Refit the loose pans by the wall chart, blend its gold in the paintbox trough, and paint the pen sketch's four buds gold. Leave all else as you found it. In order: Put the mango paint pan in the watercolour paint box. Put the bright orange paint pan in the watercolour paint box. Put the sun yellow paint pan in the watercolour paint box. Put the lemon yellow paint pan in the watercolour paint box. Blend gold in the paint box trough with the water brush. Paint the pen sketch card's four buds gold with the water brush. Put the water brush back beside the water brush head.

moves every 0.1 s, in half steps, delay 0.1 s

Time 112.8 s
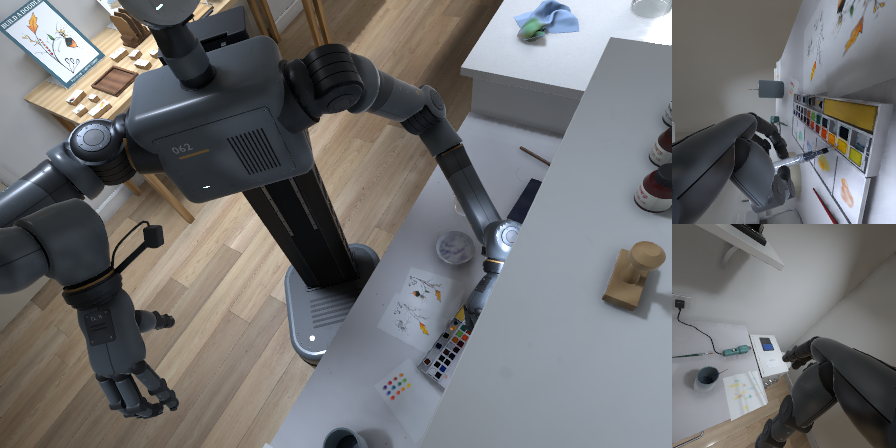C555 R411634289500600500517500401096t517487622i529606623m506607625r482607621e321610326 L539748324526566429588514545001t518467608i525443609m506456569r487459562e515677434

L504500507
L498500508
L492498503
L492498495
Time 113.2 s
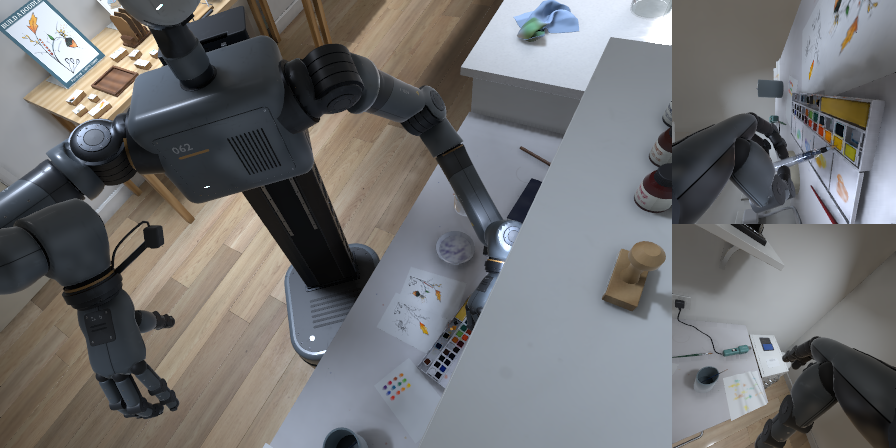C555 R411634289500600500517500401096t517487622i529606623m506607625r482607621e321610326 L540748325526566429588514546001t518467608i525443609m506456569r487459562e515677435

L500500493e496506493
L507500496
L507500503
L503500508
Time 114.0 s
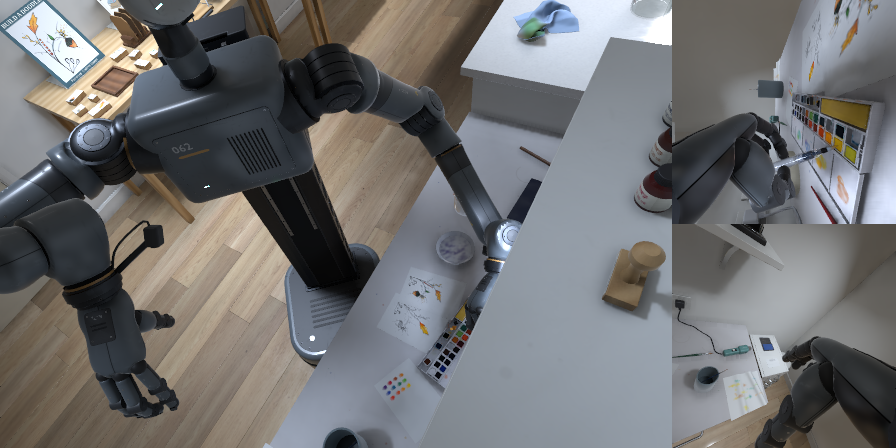C555 R411634289500600500517500401096t517487622i529606623m506607625r482607621e321610326 L539748325526566429588514546001t518467608i525443609m506456569r487459562e514678435

L507500500
L507500507
L500500507
L492498503
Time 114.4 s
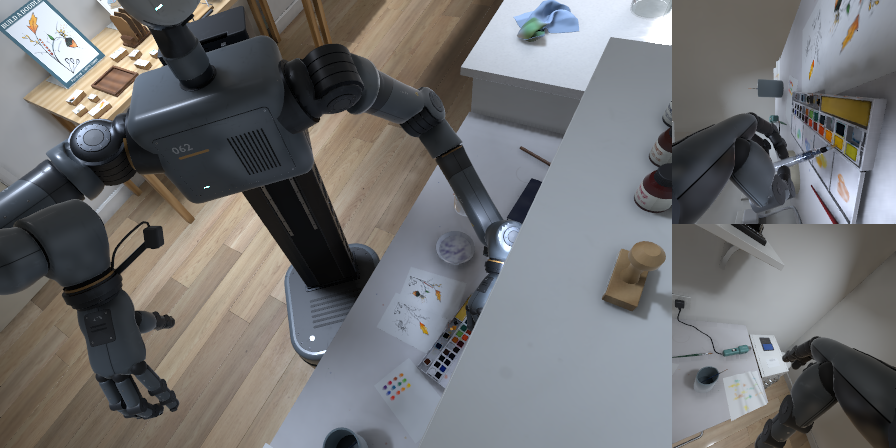C555 R411634289500600500517500401096t517487622i529606623m506607625r482607621e321610326 L540748325526566429588514546001t518467608i525443609m506456569r487459562e514678435

L492500495
L497500492
L505500497
L509500504
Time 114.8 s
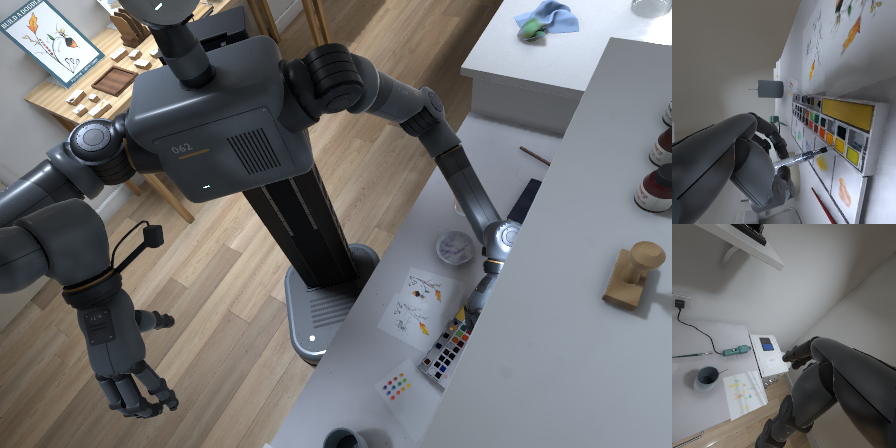C555 R411634289500600500517500401096t517487622i529606623m506607625r482607621e321610326 L539748324526566429588514545001t518467608i525443609m506456569r487459562e514678435

L504500507
L494498506
L493498500
L496500493
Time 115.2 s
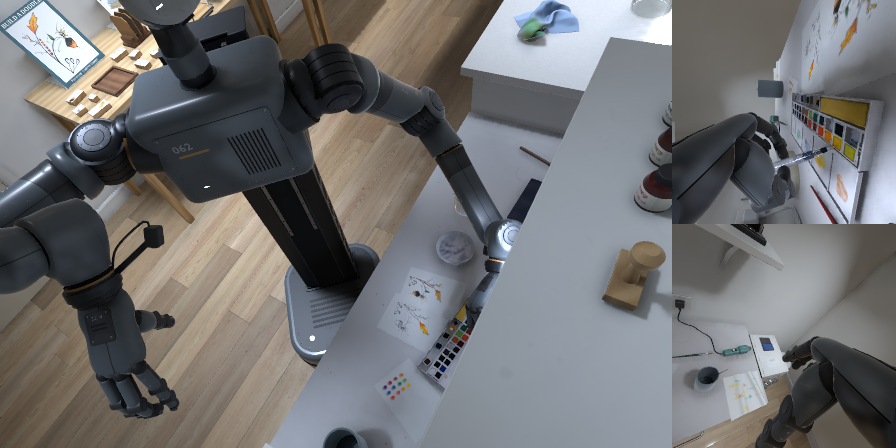C555 R411634289500600500517500401096t517487622i529606623m506607625r482607621e321610326 L540748325526566429588514546001t518467608i525443609m506456569r487459562e514677435

L500500493
L506500498
L506500506
L501500509
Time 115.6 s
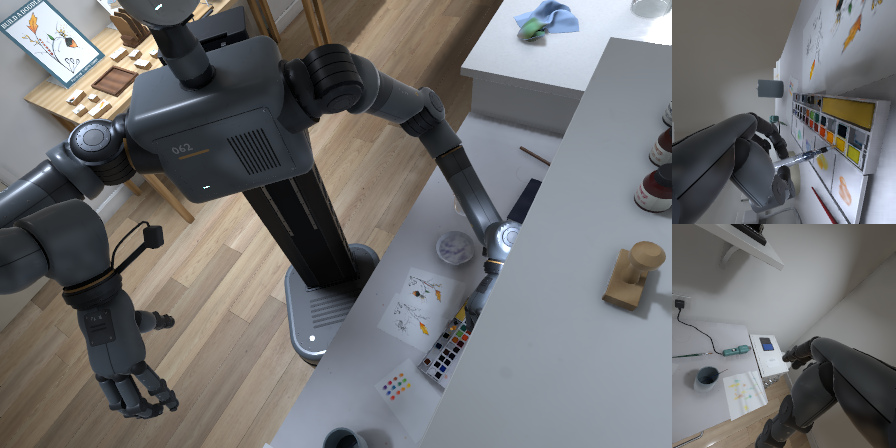C555 R411634289500600500517500401096t517487622i529606623m506607625r482607621e321610326 L540748324526566429588514546001t518467608i525443609m506456569r487459562e514678435

L495500503
L492500495
L497500492
L504500495
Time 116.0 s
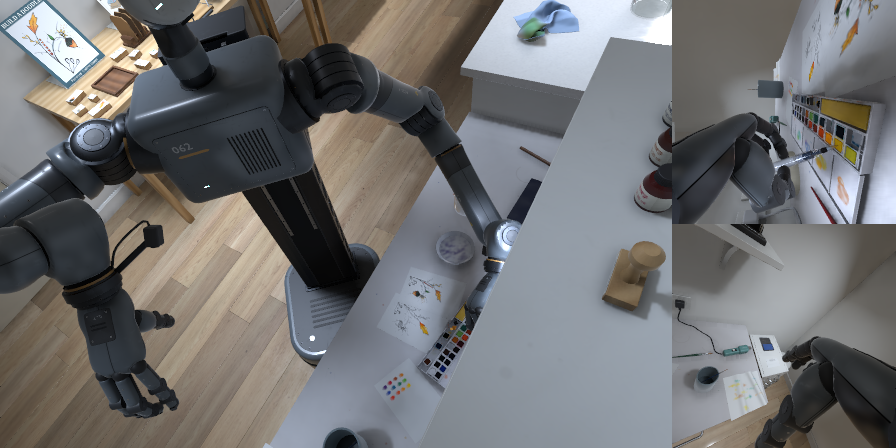C555 R411634289500600500517500401096t517487622i529606623m506607625r482607621e321610326 L539748324526566429588514545001t518467608i525443609m506456569r487459562e514678435

L507500503
L505498508
L497498507
L490500499
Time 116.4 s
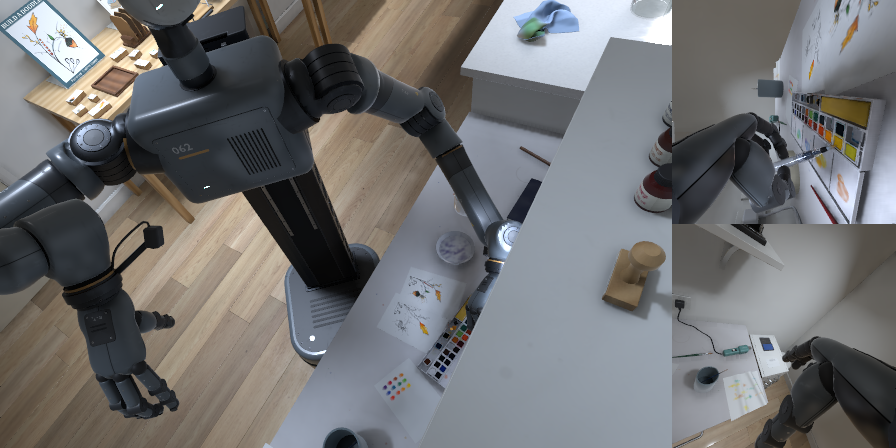C555 R411634289500600500517500401096t517487622i529606623m506607625r482607621e321610326 L540748325526566429588514546001t518467608i525443609m506456569r487459562e514677435

L494500494
L502500492
L508500497
L508500505
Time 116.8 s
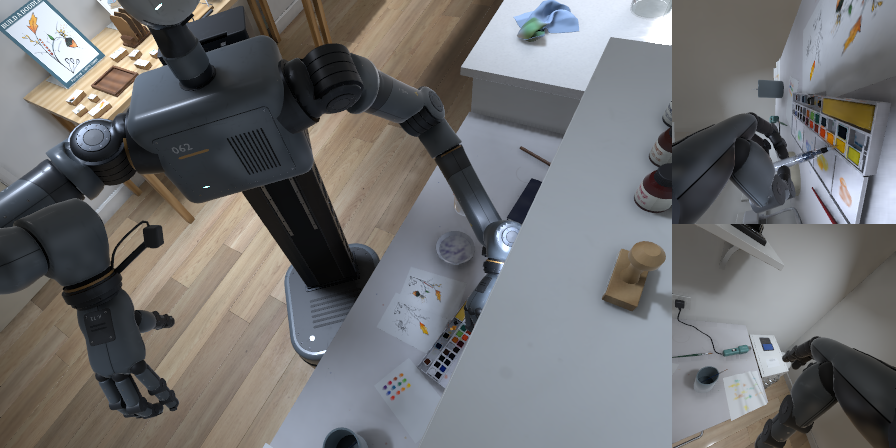C555 R411634289500600500517500401096t517487622i529606623m506607625r482607621e321610326 L540748324526566429588514545001t518467608i525443609m506456569r487459562e514678434

L504500507
L500500504
hold
hold
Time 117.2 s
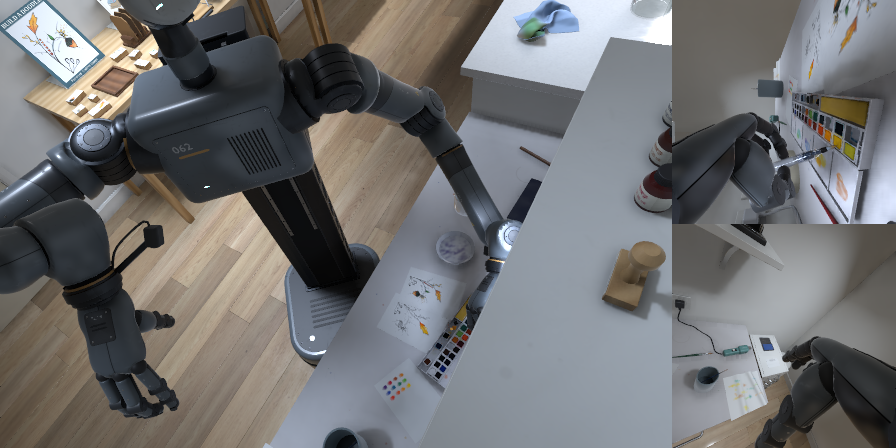C555 R411634289500600500517500401096t517487622i529606623m506607625r482607621e321610326 L540748325526566429588514546001t518467608i525443609m506456569r487459562e514677435

L496500500
L491500501
L493500497
L498498494
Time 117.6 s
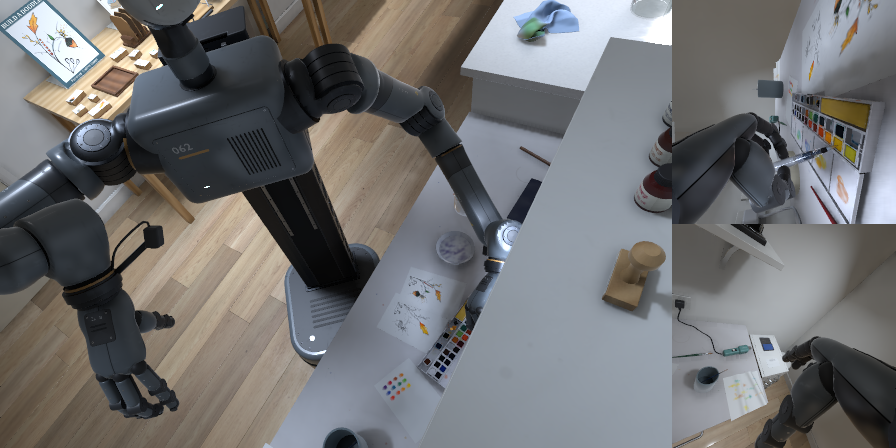C555 R411634289500600500517500401096t517487622i529606623m506607625r482607621e321610326 L539749325526566429588514546001t518467608i525443609m506456569r487459562e514677435

L504498495
L508500502
L504500507
L497500507
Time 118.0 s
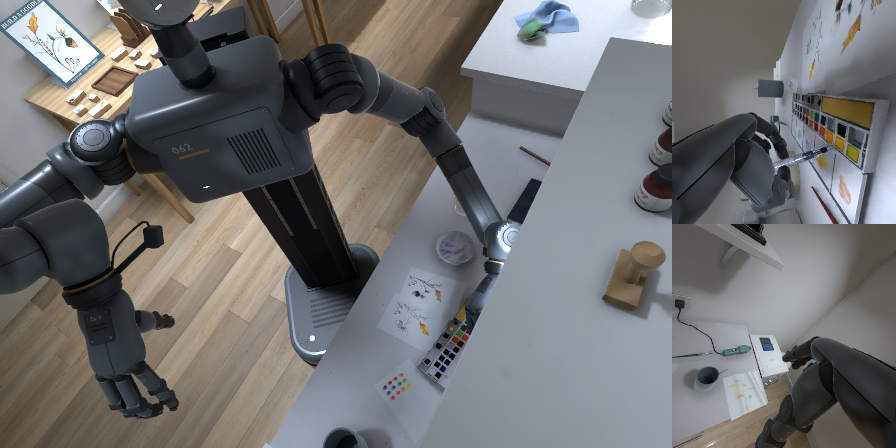C555 R411634289500600500517500401096t517487622i529606623m506607625r482607621e321610326 L540748324526566429588514546001t518467608i525443609m506456569r487459562e514677435

L493500500
L494500494
L500500493
L508500497
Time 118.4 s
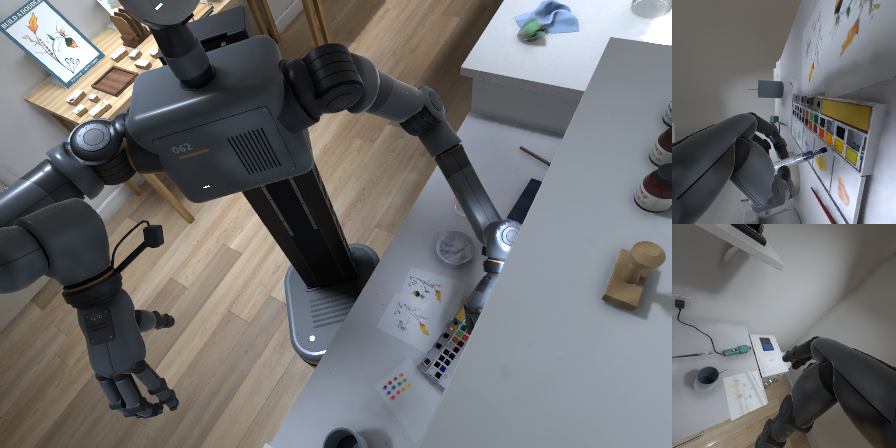C555 R411634289500600500517500401096t517487622i529606623m506607625r482607621e321610326 L539748324526566429588514545001t518467608i525443609m506456569r487459562e514678435

L506500506
L501498509
L495498503
L492500495
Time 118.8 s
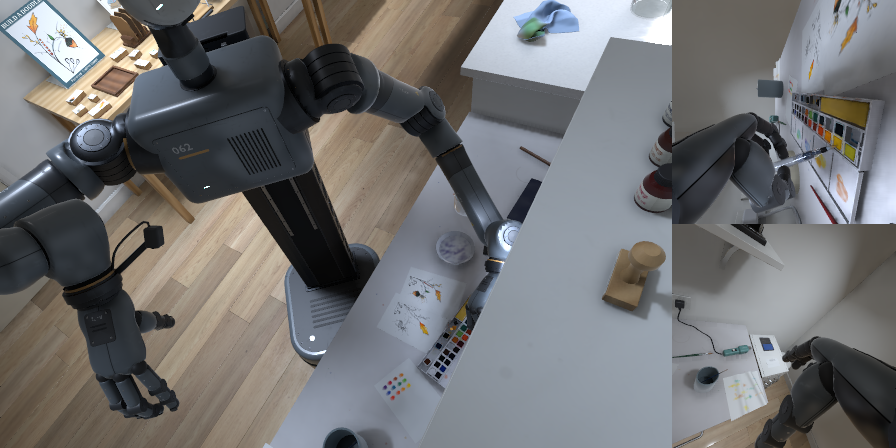C555 R411634289500600500517500401096t517487622i529606623m506607625r482607621e321610326 L540748325526566429588514546001t518467608i525443609m506456569r487459562e514677435

L496500493
L504500495
L508500502
L504500507
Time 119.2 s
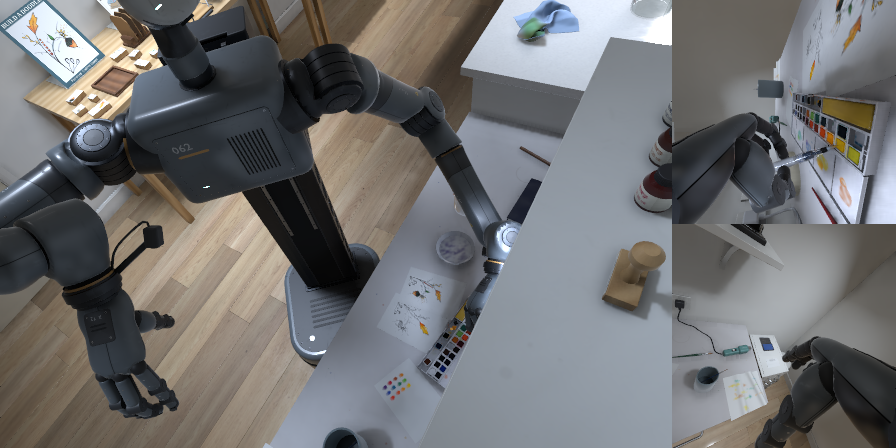C555 R411634289500600500517500401096t517487622i529606623m506607625r482607621e321610326 L540748324526566429588514545001t518467608i525443609m506456569r487459562e514677435

L497500507
L491500501
L495500496
L502500492
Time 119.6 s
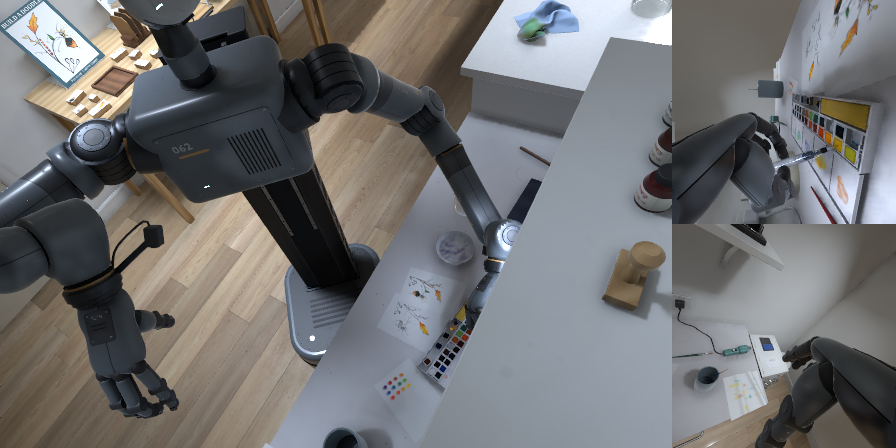C555 R411634289500600500517500401096t517487622i529606623m506607625r482607621e321610326 L539749325526566429588514546001t518467608i525443609m506456569r487459562e514677435

L505500497
L508500505
L503498508
L494498506
